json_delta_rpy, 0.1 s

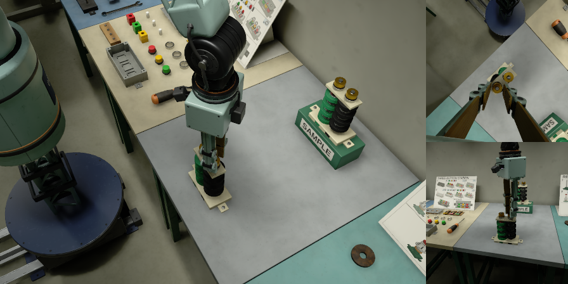R 426 -550 183, 0 0 -100, 78 62 0, 37. Camera 159 -1014 970, 29 52 -81, 87 -49 0

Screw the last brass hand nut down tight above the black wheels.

{"arm": {"grip": 0.11}}
